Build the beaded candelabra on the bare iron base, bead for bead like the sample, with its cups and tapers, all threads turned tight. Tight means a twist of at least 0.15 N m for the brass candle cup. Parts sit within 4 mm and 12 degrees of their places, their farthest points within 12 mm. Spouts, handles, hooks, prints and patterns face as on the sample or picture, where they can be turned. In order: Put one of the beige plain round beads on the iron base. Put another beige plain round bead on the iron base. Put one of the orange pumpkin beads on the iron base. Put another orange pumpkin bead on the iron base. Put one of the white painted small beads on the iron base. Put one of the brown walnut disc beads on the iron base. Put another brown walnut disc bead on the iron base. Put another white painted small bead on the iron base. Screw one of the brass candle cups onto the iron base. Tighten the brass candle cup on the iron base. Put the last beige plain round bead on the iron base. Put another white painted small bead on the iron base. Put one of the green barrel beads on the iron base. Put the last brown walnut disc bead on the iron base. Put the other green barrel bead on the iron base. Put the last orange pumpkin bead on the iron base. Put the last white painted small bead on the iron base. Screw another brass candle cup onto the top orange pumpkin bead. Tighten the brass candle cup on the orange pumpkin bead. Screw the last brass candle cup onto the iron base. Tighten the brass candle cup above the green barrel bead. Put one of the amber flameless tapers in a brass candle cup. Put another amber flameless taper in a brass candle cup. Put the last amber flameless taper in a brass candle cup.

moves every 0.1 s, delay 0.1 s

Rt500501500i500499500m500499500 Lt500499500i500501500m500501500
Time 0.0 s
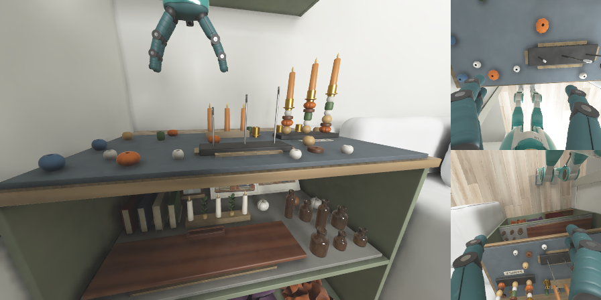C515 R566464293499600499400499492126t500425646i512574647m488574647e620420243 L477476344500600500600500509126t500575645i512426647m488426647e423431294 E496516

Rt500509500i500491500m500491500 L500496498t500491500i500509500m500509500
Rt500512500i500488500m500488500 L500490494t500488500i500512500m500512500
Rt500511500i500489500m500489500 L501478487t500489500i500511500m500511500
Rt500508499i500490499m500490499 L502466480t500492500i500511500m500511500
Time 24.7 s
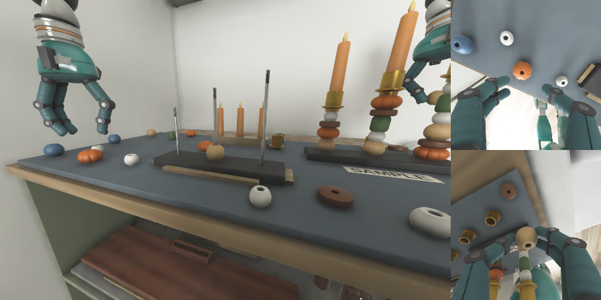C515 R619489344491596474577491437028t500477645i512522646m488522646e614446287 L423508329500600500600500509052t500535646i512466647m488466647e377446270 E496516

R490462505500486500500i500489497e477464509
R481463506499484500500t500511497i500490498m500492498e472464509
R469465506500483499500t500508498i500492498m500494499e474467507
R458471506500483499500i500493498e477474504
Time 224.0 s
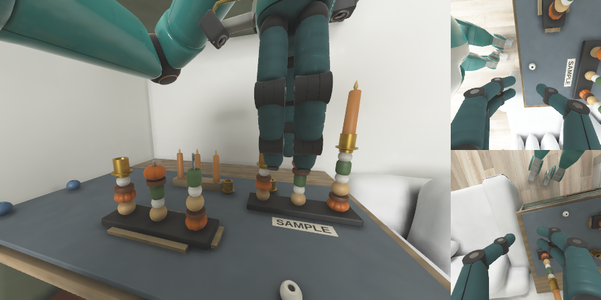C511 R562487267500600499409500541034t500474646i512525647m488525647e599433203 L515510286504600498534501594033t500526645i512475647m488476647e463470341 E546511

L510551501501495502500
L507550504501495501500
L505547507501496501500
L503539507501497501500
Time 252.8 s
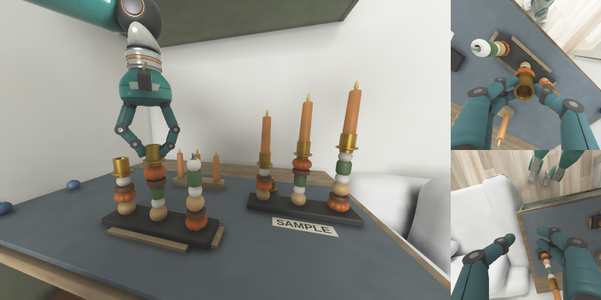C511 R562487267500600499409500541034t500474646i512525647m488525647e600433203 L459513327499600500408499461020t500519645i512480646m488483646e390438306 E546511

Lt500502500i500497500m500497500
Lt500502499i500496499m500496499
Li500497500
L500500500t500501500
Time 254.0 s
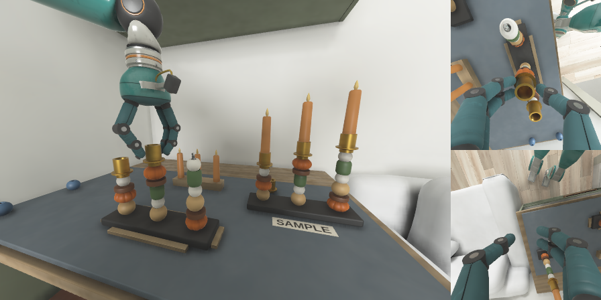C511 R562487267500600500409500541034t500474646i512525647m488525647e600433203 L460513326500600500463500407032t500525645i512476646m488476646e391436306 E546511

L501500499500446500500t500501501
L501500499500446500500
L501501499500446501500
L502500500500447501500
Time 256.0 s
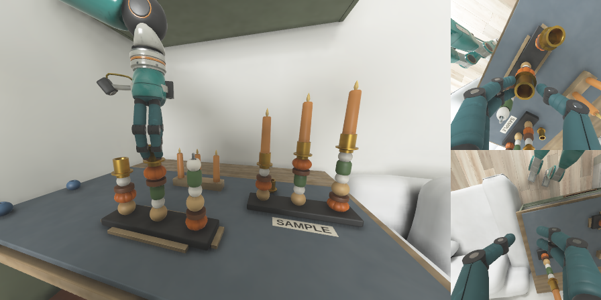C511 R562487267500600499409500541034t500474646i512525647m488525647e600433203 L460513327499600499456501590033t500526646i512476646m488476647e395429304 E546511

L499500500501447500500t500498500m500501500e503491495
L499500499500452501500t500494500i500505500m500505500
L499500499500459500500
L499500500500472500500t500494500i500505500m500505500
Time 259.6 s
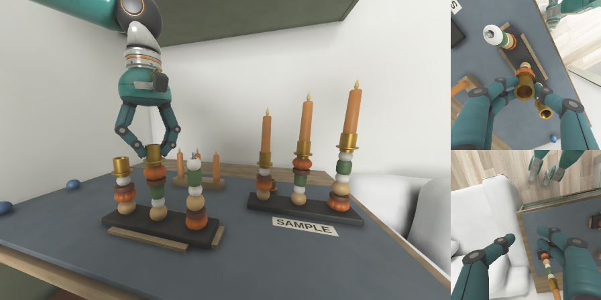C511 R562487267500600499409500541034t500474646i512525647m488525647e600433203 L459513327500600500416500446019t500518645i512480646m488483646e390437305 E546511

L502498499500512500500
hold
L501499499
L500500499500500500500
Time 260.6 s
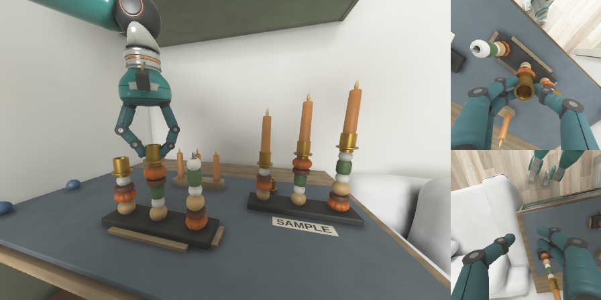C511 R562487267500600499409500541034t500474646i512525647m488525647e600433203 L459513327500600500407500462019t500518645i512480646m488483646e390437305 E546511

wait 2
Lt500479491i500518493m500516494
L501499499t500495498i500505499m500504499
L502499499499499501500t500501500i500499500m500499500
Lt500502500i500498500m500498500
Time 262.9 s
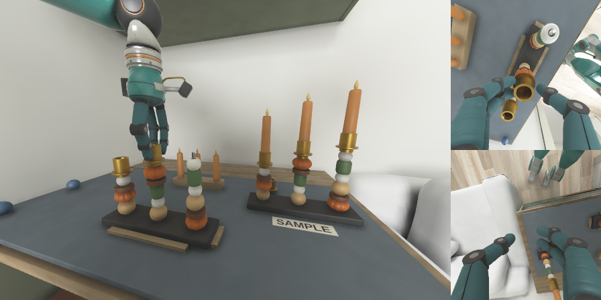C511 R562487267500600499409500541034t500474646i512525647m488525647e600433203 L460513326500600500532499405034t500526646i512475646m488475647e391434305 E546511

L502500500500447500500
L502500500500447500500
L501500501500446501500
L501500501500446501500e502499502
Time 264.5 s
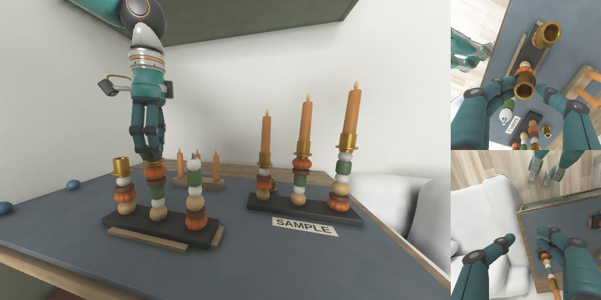C511 R562487267500600499409500541034t500474646i512525647m488525647e600433203 L461513327499600501464499593034t500526646i512475646m488475647e398424301 E546511

L498500500500447500500
L499500500500449500500t500495500i500505500m500505500e505491494
L499499500500455500500
L500500499500466500500t500495500m500505500
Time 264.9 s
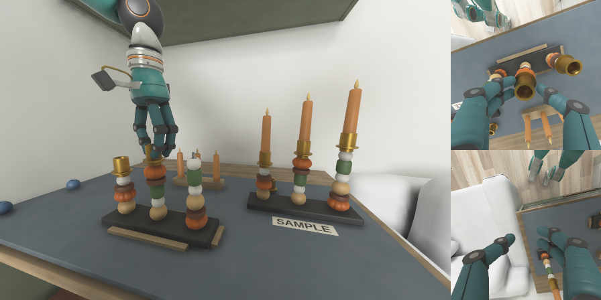C511 R562487267500600500409500541034t500474646i512525647m488525647e600433203 L460513327499600500410499543029t500524646i512477646m488477647e400420299 E546511

L500500499500482500500t500495500i500505500m500505500
L500500500500499500500t500499500i500499500m500505500
L500500501500517500500i500499500m500505500
L500500501500531500500t500490497i500507498m500506498e491512507
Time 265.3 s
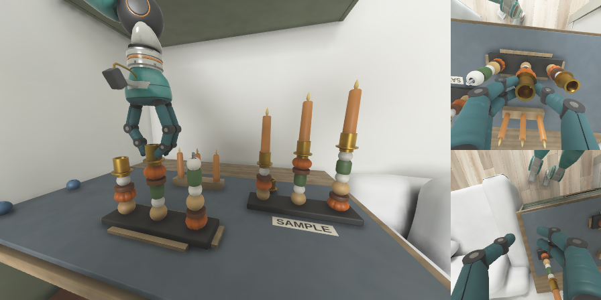C511 R562487267500600500409500541034t500474646i512525647m488525647e600433203 L460513327499600500403499526024t500522646i512479647m488482647e401419298 E546511

L501500500500543500500t500478491i500517494m500514494
L501501500500551500500i500517494
L501500499500553500500t500477489i500519493m500515493
L501500499500553500500t500477489m500515493
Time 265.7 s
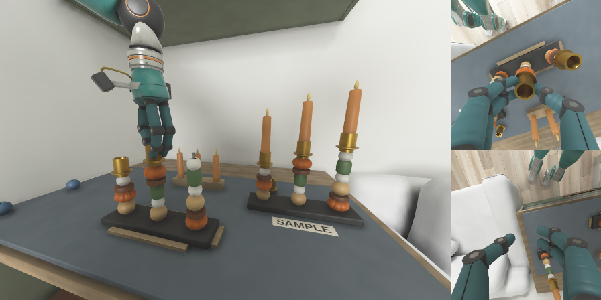C511 R562487267500600500409500541034t500474646i512525647m488525647e600433203 L460513327500600501439499580020t500519645i512480646m488484646e397425301 E546511

L501500499500554500500i500520492m500516493
L501499499500554500500t500475488i500521492m500517493
L501500499500554500500t500478490i500519493m500515494
L501500499500554500500
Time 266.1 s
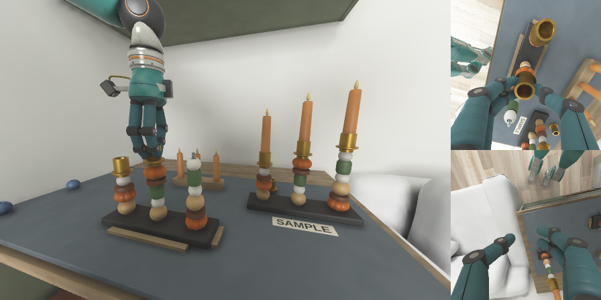C511 R562487267500600499409500541034t500474646i512525647m488525647e600433203 L461513327500600500514500599019t500519645i512480646m488484646e395428303 E546511

L501499499500554499500i500520493
L501499499500553499500
L501499499500553500500e496508503
L501499500500554500500t500475488i500522492m500517493
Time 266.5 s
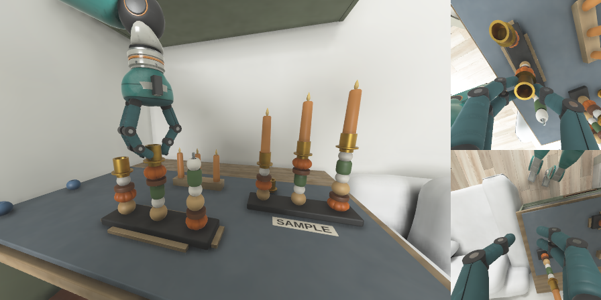C511 R562487267500600500409500541034t500474646i512525647m488525647e600433203 L461513326500600500580500559020t500519645i512480647m488484646e394431305 E546511

L500499500500554499500t500472486i500524490m500520491
L500499500500554499500t500470483i500527488m500523489
L500499500500554499500
L500499500500554499500
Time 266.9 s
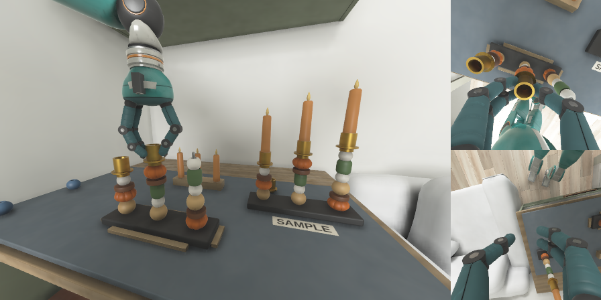C511 R562486267500600500409500541034t500474646i512525647m488525647e600433203 L461513326500600500599500484019t500518645i512480647m488484646e392433305 E546511

L500499500500553499500i500528488
L501499500500553499500
L501499501500554499500
L501499501500554499500e497506502
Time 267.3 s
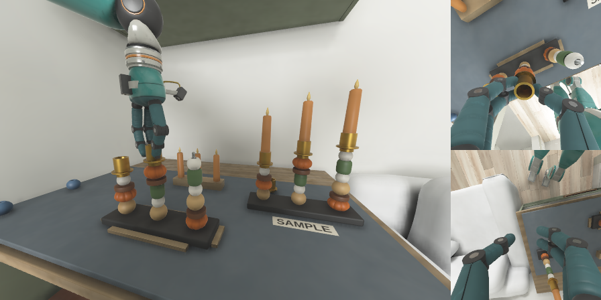C511 R562486267500600500409500541034t500474646i512525647m488525647e600433203 L460513326500600500558500418019t500518645i512480646m488484646e392434305 E546511

L501499501500554499500
L501499501500554499500
L502499501500554499500
L502499500500554500500
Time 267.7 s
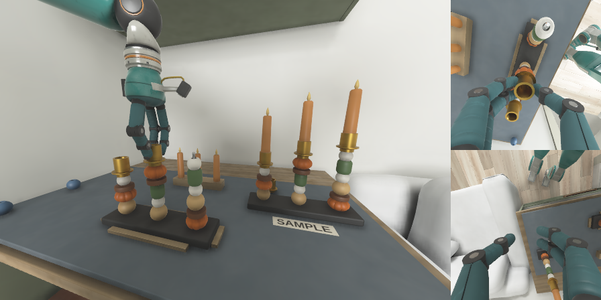C511 R562487267500600500409500541034t500474646i512525647m488525647e600433203 L459513326500600500482500402019t500518645i512480646m488484646e391436305 E546511

L502499500499554500500
L502499500499551500500
L502499500499544499500
L502499499500534499500
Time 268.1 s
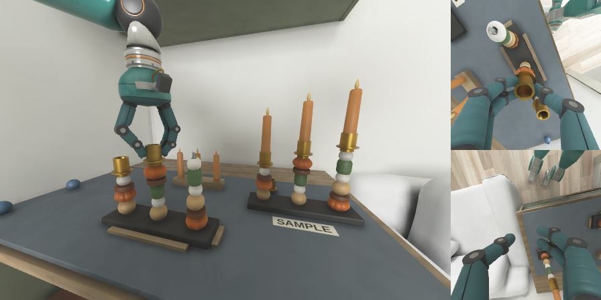C511 R562487267500600499409500541034t500474646i512525647m488525647e600433203 L459513327500600500419500441019t500518645i512480646m488484646e390436305 E546511

L502499499500519500500
hold
hold
L500500500500500500500
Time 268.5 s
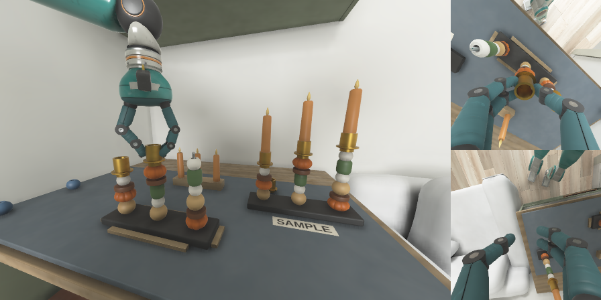C511 R562487267500600499409500541034t500474646i512525647m488525647e600433203 L459513327500600500407500462019t500518645i512480646m488484646e390437305 E546511

hold
hold
hold
hold
L501499499t500484494i500515495m500512496
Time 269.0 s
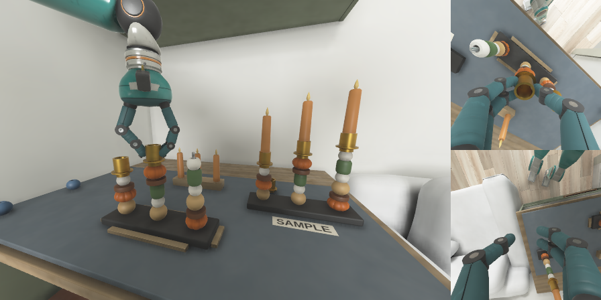C511 R562487267500600499409500541034t500474646i512525647m488525647e600433203 L459513327500600500407500462019t500518645i512480647m488484646e390437305 E546511

Lt500501500i500501500m500501500
L502499498499499500500t500501500i500499500m500499500
Lt500502500i500497500m500497500
Lt500502500i500496500m500496500
Lt500503500i500496500m500494500
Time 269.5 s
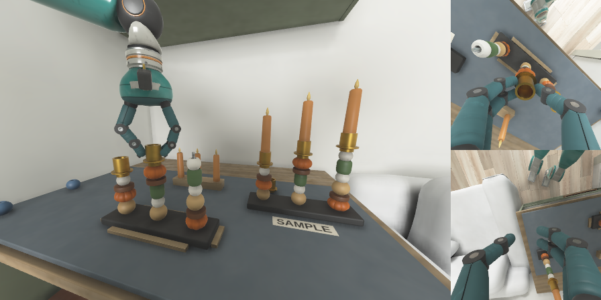C511 R562487267500600499409500541034t500474646i512525647m488525647e600433203 L460513327500600499408500462026t500522645i512477647m488481646e390437306 E546511

Lt500504500i500498500m500494500
hold
Lm500498500
hold
L500500500501492500500
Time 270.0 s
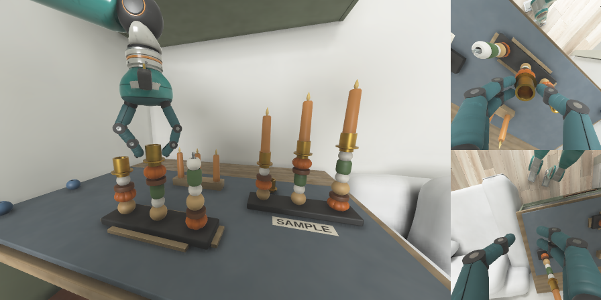C511 R562487267500600499409500541034t500474646i512525647m488525647e600433203 L460513327500600499408500462034t500526645i512475647m488475646e390437306 E546511

L500500500501479500500
L499500499500465500500
L500500499500454500500
L500500499500449500500
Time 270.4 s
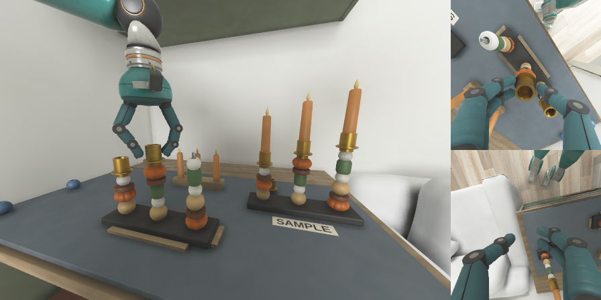C511 R562487267500600499409500541034t500474646i512525647m488525647e600433203 L460513326500600500428500430034t500526645i512475647m488475646e391435305 E546511

L501500499500447500500
L501500499500446501500e501499501
L501500499500446501500
L501500499500447500500
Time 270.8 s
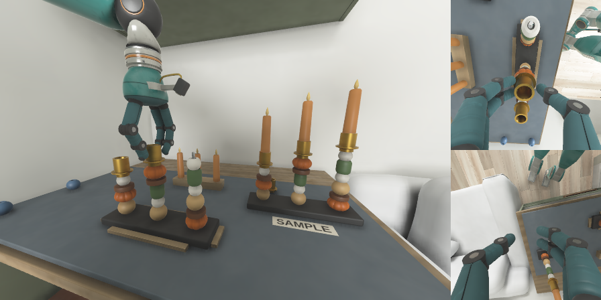C511 R562487267500600499409500541034t500474646i512525647m488525647e600433203 L460513326500600500499500400034t500526645i512475647m488475646e392434305 E546511

L501500499500446500500
L501500500500446500500
L501500500500446500500
L501500501501447500500e502499501
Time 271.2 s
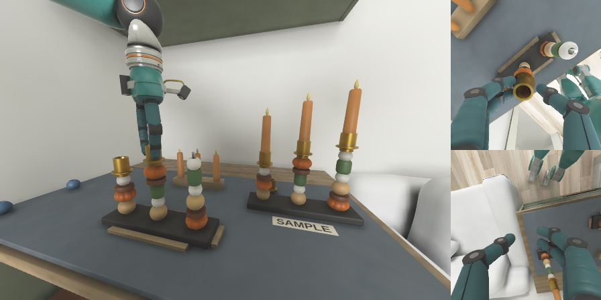C511 R562486267500600500409500541034t500474646i512525647m488525647e600433203 L461513326500600500571500429034t500526645i512475647m488475646e393432304 E546511

L501500501501447501500
L501500501500446500500
L501501501500446500500
L501500501500447500500
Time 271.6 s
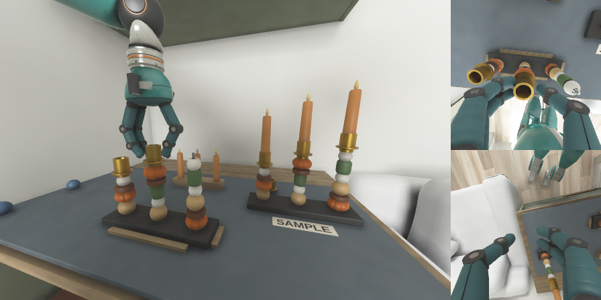C511 R562487267500600499409500541034t500474646i512525647m488525647e600433203 L461513326500600500600500501034t500526645i512475647m488475646e394431305 E546511

L501500501500447500500
L500499502500446500500
L499500501500446501500
L500500501500446501500e503495498
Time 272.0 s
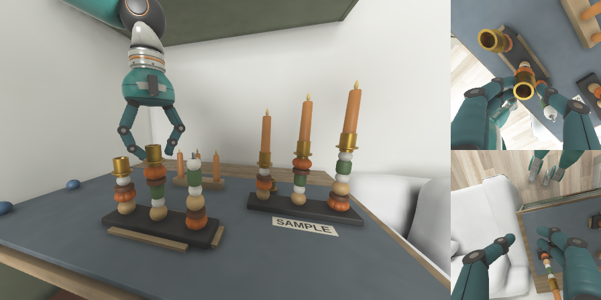C511 R562487267500600499409500541034t500474646i512525647m488525647e600433203 L461513327500600500570500572034t500526645i512475647m488475646e395428304 E546511

L500500501500447500500
L499500501501447500500
L498500501501446500500
L498500500500446500500e506490495
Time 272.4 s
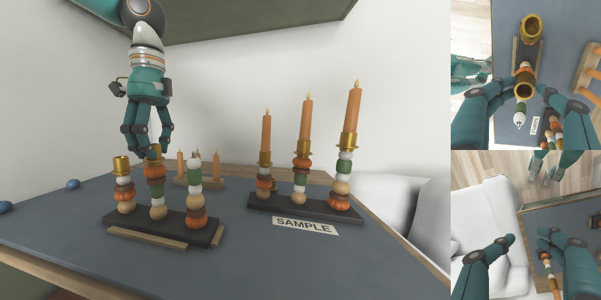C511 R562486267500600500409500541034t500474646i512525647m488525647e600433203 L461513327499600500498499600034t500526645i512475647m488475646e398424301 E546511

L499500500500447500500
L499500500500447500500e505492496
L499500500500446500500e503496498
L499500500500450500500t500495500i500505500m500504500
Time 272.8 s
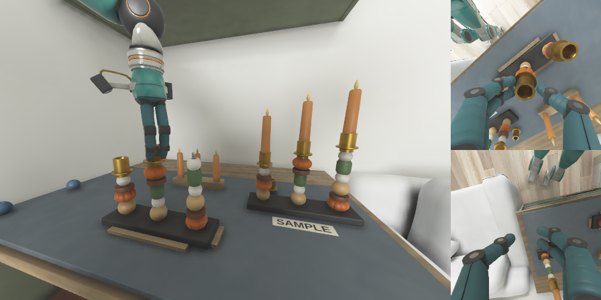C511 R562487267500600499409500541034t500474646i512525647m488525647e600433203 L460513327499600500427499569034t500526645i512475647m488475646e400421300 E546511

L499500500500458500500
L499500500500471500500t500495500i500505500m500504500
L500500500500487500500t500495500i500506500m500504500
Lt500499500i500501500m500504500
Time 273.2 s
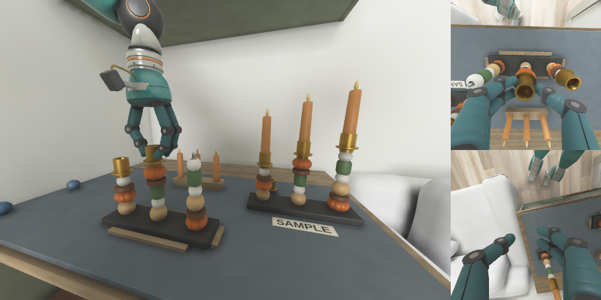C511 R562487267500600499409500541034t500474646i512525647m488525647e600433203 L460514327500600500402500522025t500522646i512479647m488479646e402418298 E546511

Lm500504500
L500500500500500500500t500498499i500502499m500499500
Lt500486495i500512496m500508497
Lt500475489i500521492m500517493
L500500500500508500500t500470485i500525490m500522491
L501500500500521500500
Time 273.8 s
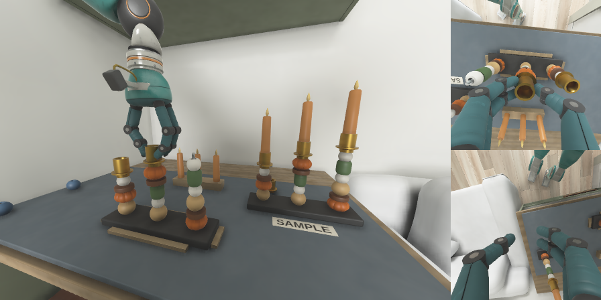C511 R562487267500600499409500541034t500474646i512525647m488525647e600433203 L460514327499600500403500522020t500519645i512481647m488483646e402418298 E546511

L501500500500534500500t500474488i500523491m500518493
L501500500500544500500t500477489i500520492m500515494e489516508
L502500500500550500500t500474487i500523491m500517493
L502500500500552500500t500477489i500520492m500515494
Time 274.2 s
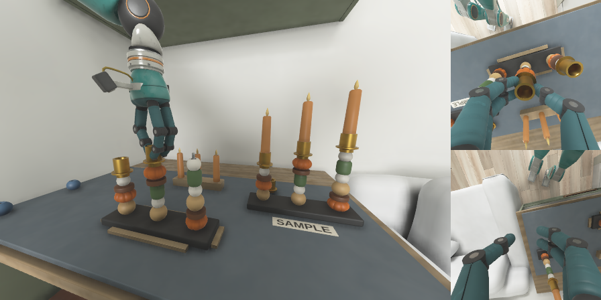C511 R562487267500600499409500541034t500474646i512525647m488525647e600433203 L460513327499600500428499570020t500519645i512481647m488483646e398424301 E546511

L502499500500552500500t500474487i500523491m500517493
L502500500500552500500t500471485i500525489m500520491
L502500500500551499500t500468483i500527488m500522490
L502499499499552499500t500469483
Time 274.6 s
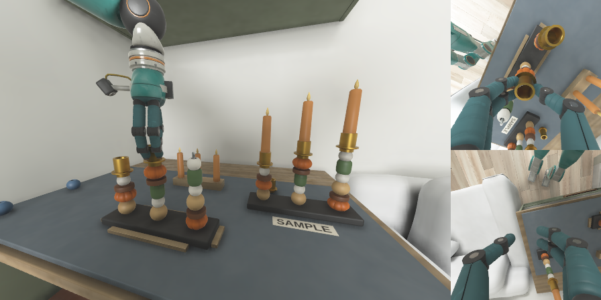C511 R562487267500600500409500541034t500474646i512525647m488525647e600433203 L461513327499600500497500600020t500519645i512481647m488483646e396428303 E546511

L502499499500552500500i500528487
L502499499500552500500
L502499499500552499500
L501499499500552499500
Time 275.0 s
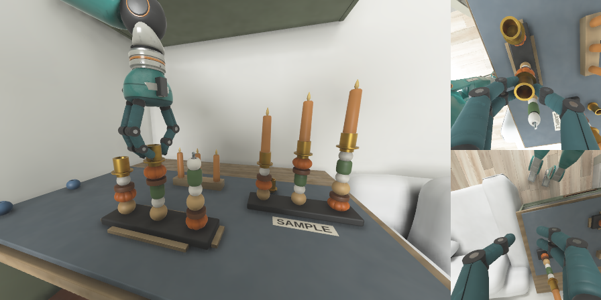C511 R562487267500600500409500541034t500474646i512525647m488525647e600433203 L461514327499600500567501574019t500518645i512481647m488483646e394430305 E546511

L501499499500552499500
L501499499500551499500e496507502
L501499499500551499500
L501499499500552499500
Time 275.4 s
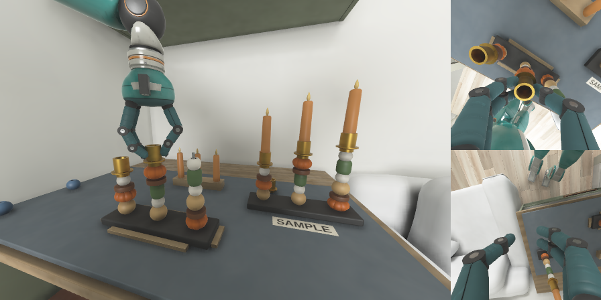C511 R562487267500600500409500541034t500474646i512525647m488525647e600433203 L461514326500600500600500507019t500518645i512481647m488483646e393433305 E546511

L501499499500552500500
L501499499500552500500
L500499499499552499500
L500499499499552499500
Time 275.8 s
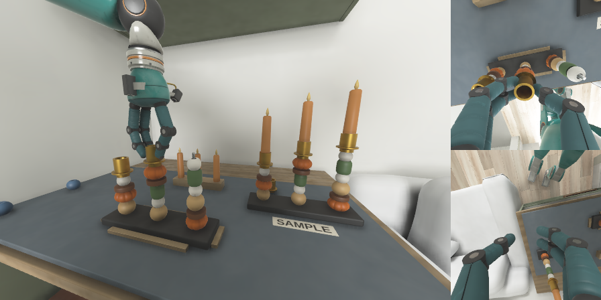C511 R562487267500600499409500541034t500474646i512525647m488525647e600433203 L460514326499600500577501436019t500518645i512481647m488483646e392434305 E546511

L500499500500547499500
L501499500500539499500
L501499500499533499500
L501499500499531500500e498505502
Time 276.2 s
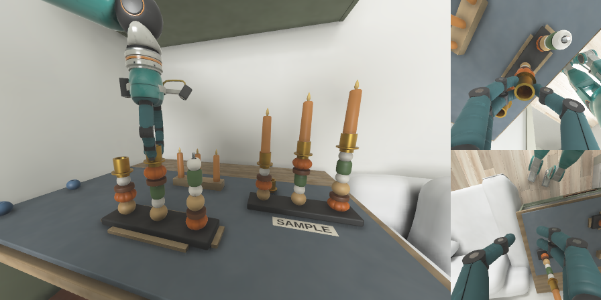C511 R562487267500600499409500541034t500474646i512525647m488525647e600433203 L460514326500600500523500403019t500518645i512481647m488483646e391435305 E546511

L501499500500530500500
L501499500500531500500
L501499500499526499500
L501499499499518499500
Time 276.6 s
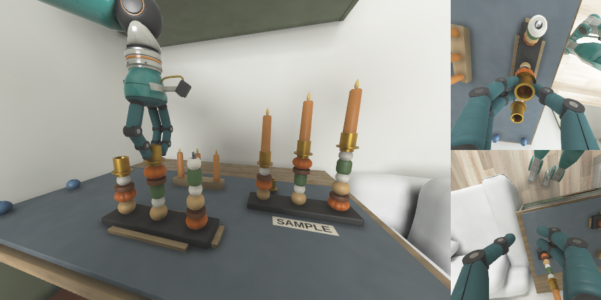C511 R562486267500600500409500541034t500474646i512525647m488525647e600433203 L460514326499600500478500402019t500518645i512481647m488483646e391436305 E546511

L501499499500513500500
L501499499500511500500
L501500500500496500500
hold
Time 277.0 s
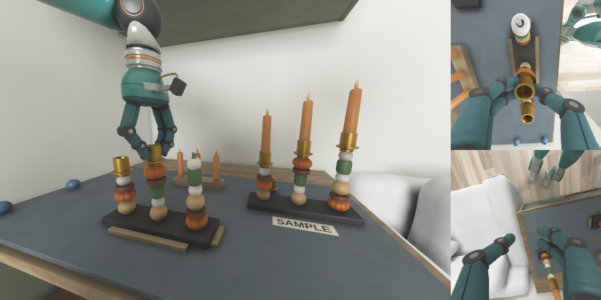C511 R562486267500600499409500541034t500474646i512525647m488525647e600433203 L460514326500600500462500407019t500518645i512481647m488483646e391435305 E546511

hold
L500500500499499500500
hold
Lt500484494i500515495m500512496
